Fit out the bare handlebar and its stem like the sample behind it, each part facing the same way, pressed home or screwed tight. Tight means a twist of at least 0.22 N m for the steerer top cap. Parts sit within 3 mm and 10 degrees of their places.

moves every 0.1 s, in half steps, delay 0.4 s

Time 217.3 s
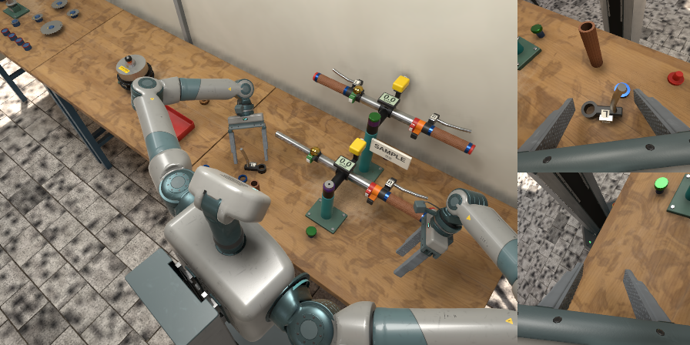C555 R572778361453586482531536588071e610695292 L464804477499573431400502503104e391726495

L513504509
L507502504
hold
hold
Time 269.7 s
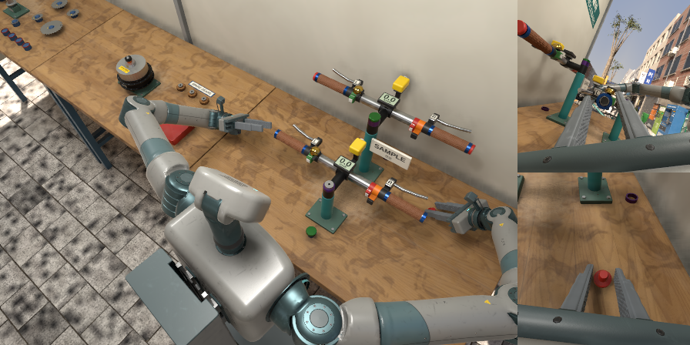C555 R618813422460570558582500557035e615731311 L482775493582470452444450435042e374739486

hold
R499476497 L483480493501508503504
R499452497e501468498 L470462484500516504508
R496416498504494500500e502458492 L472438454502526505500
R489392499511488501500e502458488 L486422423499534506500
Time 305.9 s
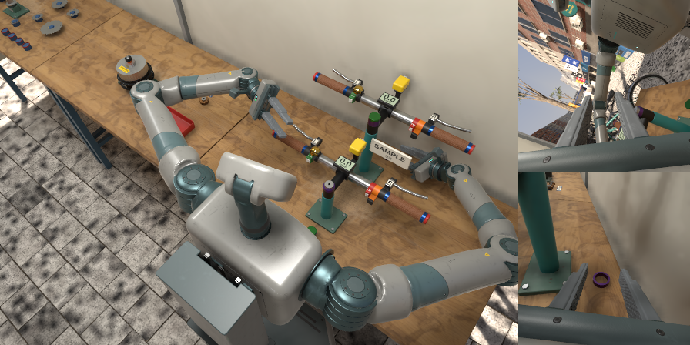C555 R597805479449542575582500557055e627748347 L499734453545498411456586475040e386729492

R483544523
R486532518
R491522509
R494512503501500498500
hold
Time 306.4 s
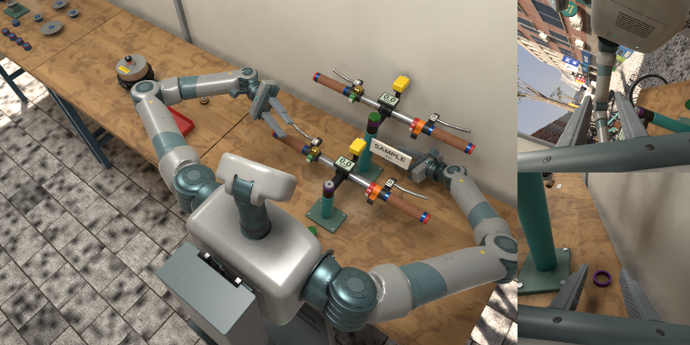C555 R595811482448542574582501557055e625753352 L499734453545498411456586475040e386730492

hold
R501498498500500500460
R499498497500500500460
R499498497502500501460
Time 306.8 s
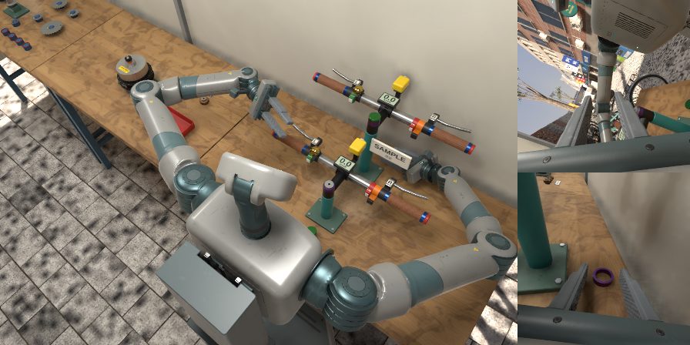C555 R594815484449542575582500557055e623755354 L499734453545498411456586475040e386729492

R499498497502500501490
R499498497500500500490
R501498498500500500490
R499498497
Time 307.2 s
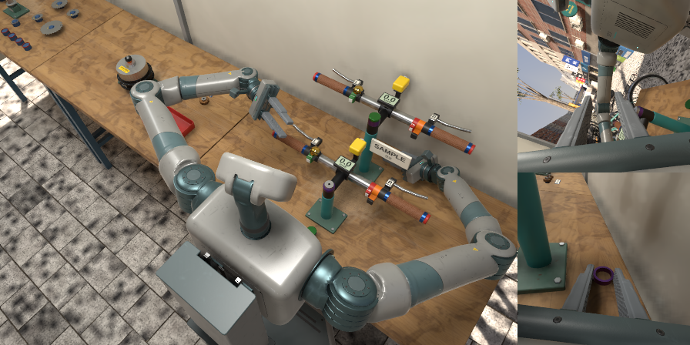C555 R594815484449543574582500557035e623755354 L499734453545498411456586475040e386730492

hold
hold
hold
hold
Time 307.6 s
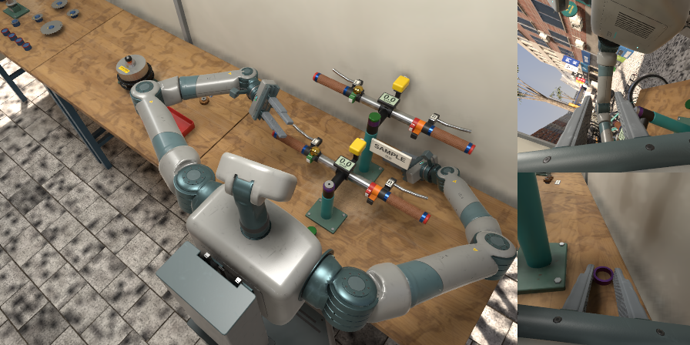C555 R594815484449542575582500557035e623756354 L499734453545498411456586475040e386730492

R499478497
R502458496
R506446489
R514450478
R527456453
R541460426
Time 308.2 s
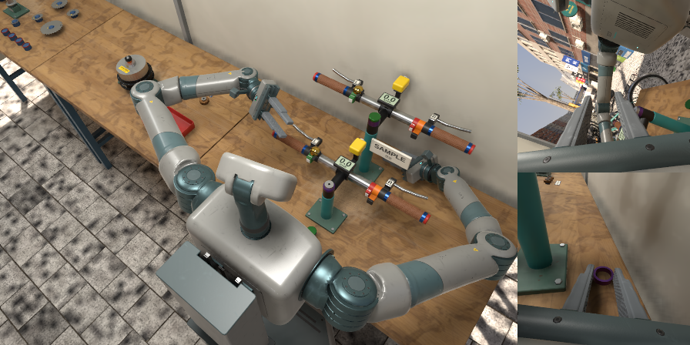C555 R593812484449542575582500557035e624754354 L499734453545497411456586475040e386730492

R550464400501496498500
R552466383502492496500e525472400
R549460377502488492500
R543452378499486488500
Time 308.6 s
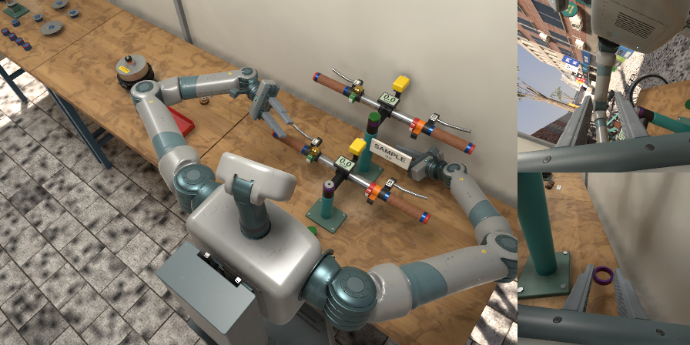C555 R597805478449542575583500557035e628748346 L499734453545497411456586475040e386730492

R533436384498484486500
R523420390497482485500
R509408396496480487500
R497398406494478486500
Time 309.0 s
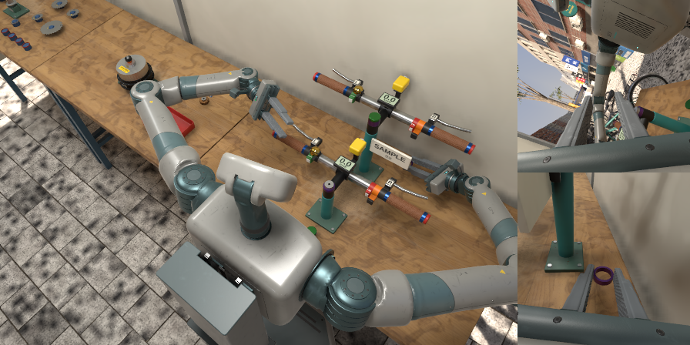C555 R606798458447544573580496560035e632742328 L499734453545498411456586475040e386730492

R485390416494476486500e502422449
R475384424494476486500
R461382432493474487500
R450382440492472489500
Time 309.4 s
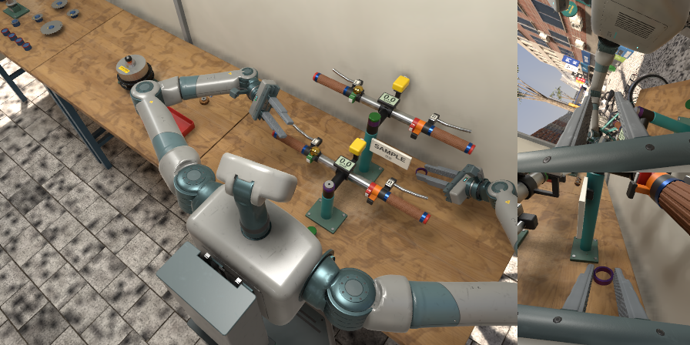C555 R609784440444550566572490569035e634731314 L499734453545498411456586475040e386730492

R439382448491470491500
R429384454492470494500e496440512
R418388462491470495500
R409394466492470498500
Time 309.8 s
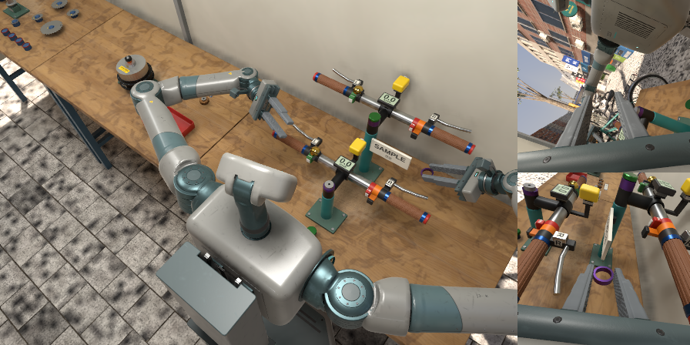C555 R604764428440557556561488578035e633718306 L499734453545498411456586475040e386730492

R399400472491470500500
R390410477490470502500
R382422484491470504500e495452561
R374436491493470505500e493454569
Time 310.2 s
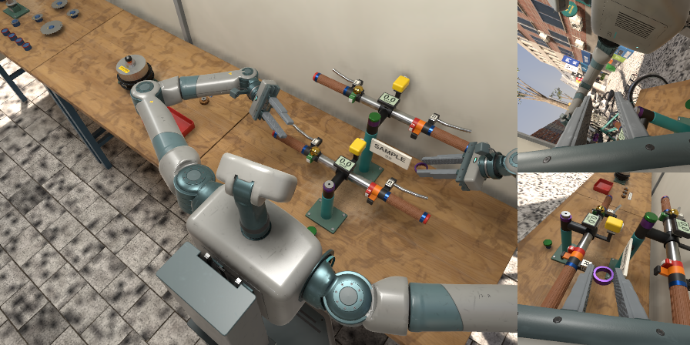C555 R591745421433562542546490588035e632708308 L499734453545498411455586475040e386730492

R367452496493472505500
R362470500492474507500
R364494506495482506500
R366518511497490505500e492488571
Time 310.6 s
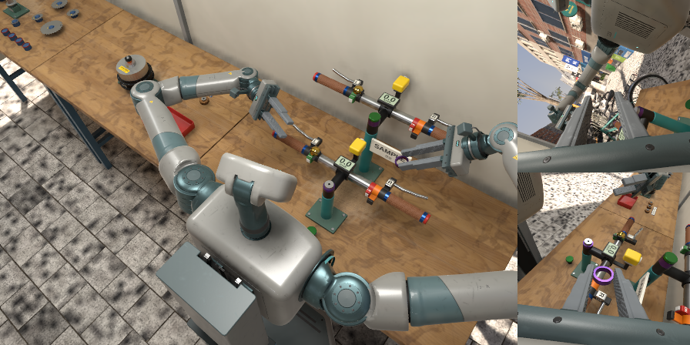C555 R572732418427563526530495595035e631700317 L499734453545498411456586475040e386729492

R376546512
R389568514
R408588513
R429600510e496528555
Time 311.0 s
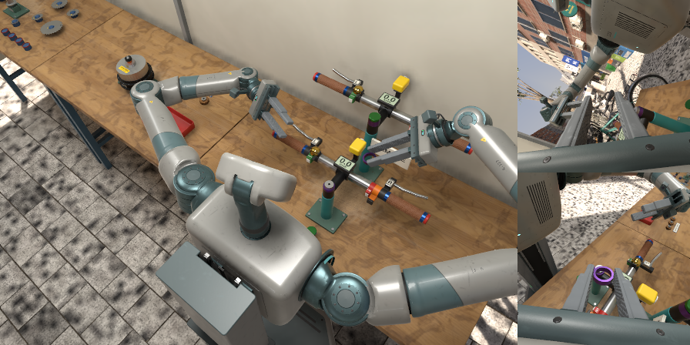C555 R549730419422561515518500598035e630696330 L499734453545497411456586475040e386730492

R453600507e500538543
R471590503e501536532
R487570500
R495552497
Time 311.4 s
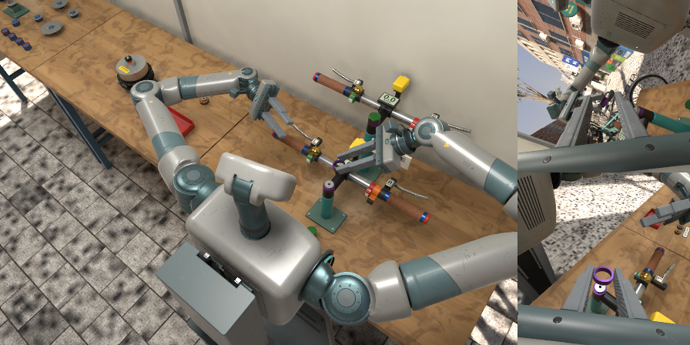C555 R531743422422561514518500598035e629698340 L499734453545498411456586475040e386729492

R499530497
hold
hold
hold
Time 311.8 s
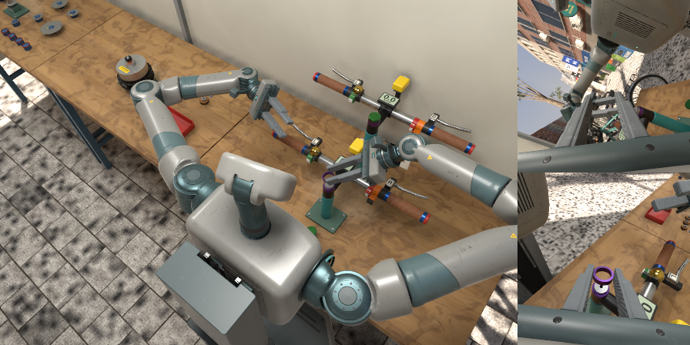C555 R528756423422560515518500598035e629704344 L499734453545498411456586475040e386729492

R499498497
hold
R499506497
R499518497
R499528497
R499526497
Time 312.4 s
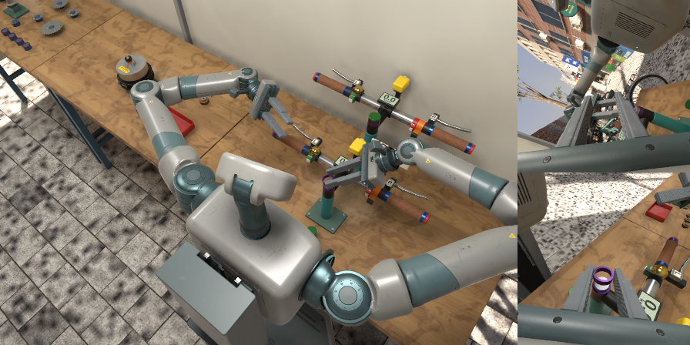C555 R528758423422561515518500598035e629704344 L499734453545498411456586475040e386729492

R504520497
R509512496501500498500
R512506495502500505500
R512506495505500521500
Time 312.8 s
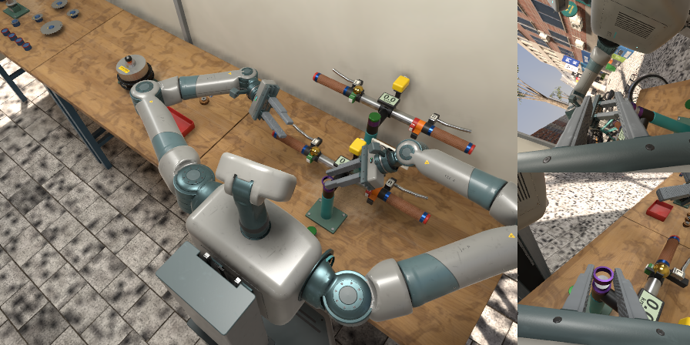C555 R528762423422561514518500598035e629707345 L499734453545498411456586475040e386729492

R509506496505500530500
R506506497506500532500
R502504496505500525500
hold
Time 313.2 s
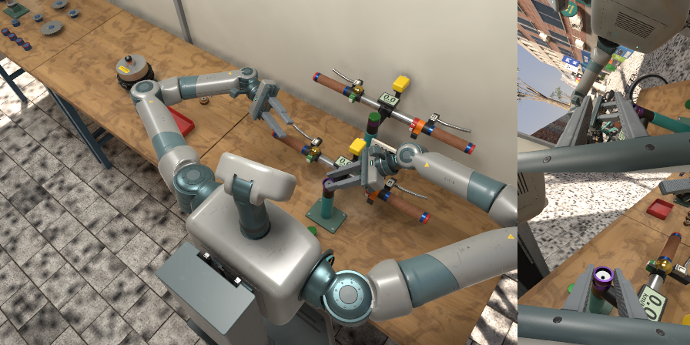C555 R529763423421559515518499598035e631711343 L499734453545497411456586475040e386729492

hold
hold
hold
hold
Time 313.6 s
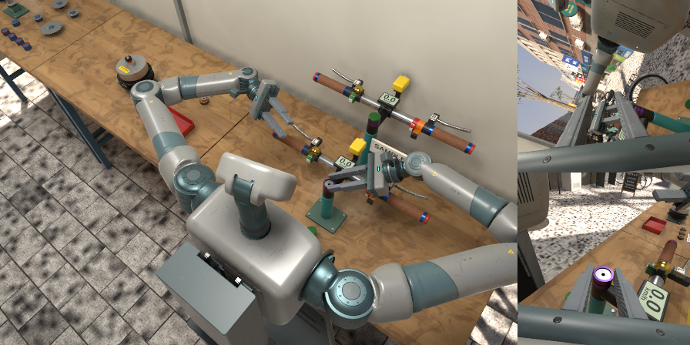C555 R529765423412544516518500598035e632725339 L499734453545498411455586475040e386729492

R499506497
R499510497
R499510497
hold
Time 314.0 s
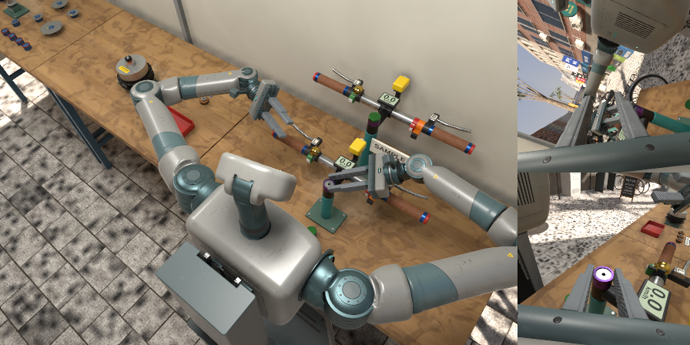C555 R529765423411543516518499598035e632725339 L499734453545498411456586475040e386729492

hold
R499504497
R499500497499500497510
R499500497499500497509
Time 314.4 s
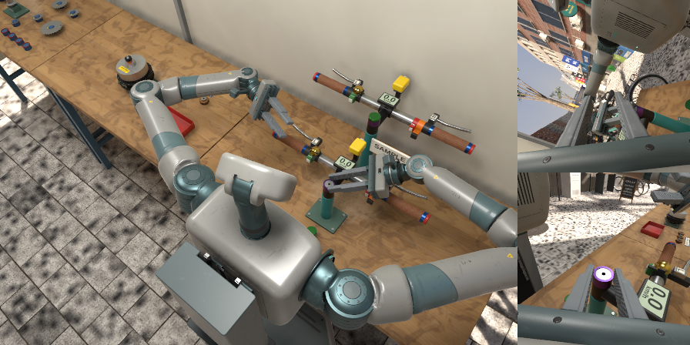C555 R529765423411542516518500598035e632726339 L499734453545498411456586475040e386729492

R501492498
R512476495e502480492 Le504500502
R523456490
R535440489501500498500
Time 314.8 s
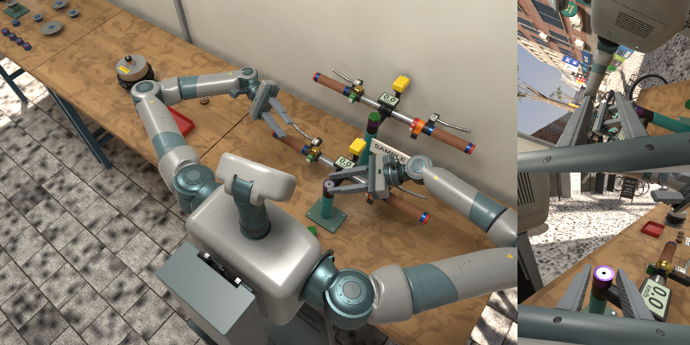C555 R529766423411543516518500598043e632726339 L499734453545498411455586475040e386730492

R537432485502498496508
R527430469500492487500
R509432448500486478508
R482454432501480469500e489410499
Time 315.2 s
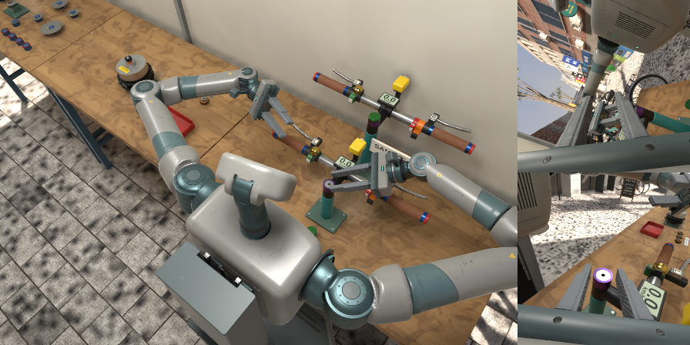C555 R533760422411543516518500598044e633722336 L499734453545498411456586475040e386729492

R458482426502476462500
R445516433502474461500
R443538445505476460500
R448558461507476461500
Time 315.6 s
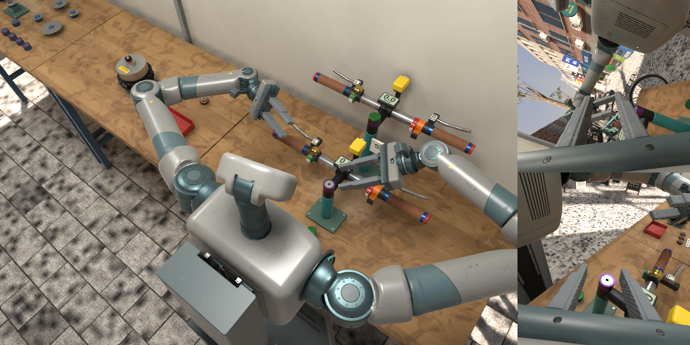C555 R535749415416553511512497599057e632710333 L499734453545498411455586475040e386729492

R454566471509476462500
R461572480509474462500e459442591
R467572485509474462500
R472574492509476462500
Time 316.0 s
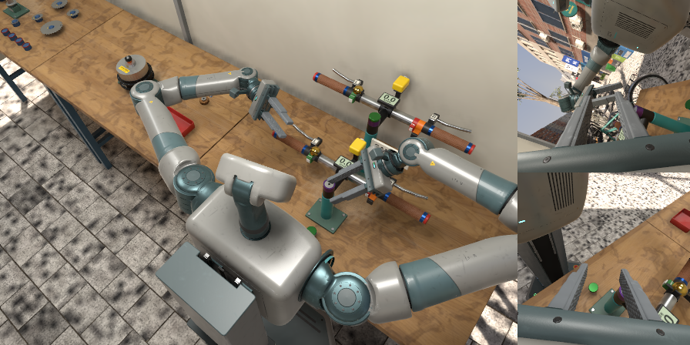C555 R526754405430571502496494600057e628698340 L499734453545497411456586475040e386730492

R475574496511476463500
R479576498511476461500
R482576500511474461500e415448611
R485576503511474461500e405454613
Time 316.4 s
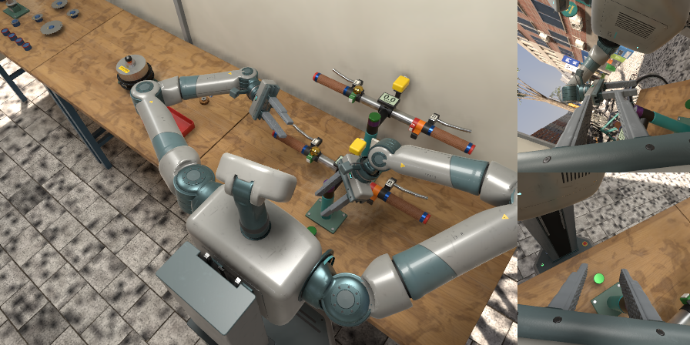C555 R520767403448585496479492597057e621688356 L499734453545498411456586475040e386730492

R487574504511474463500e399464612
R490574506510476464500e394476607
R493572505510478464500e394488603
R495566504508480468500e405498590
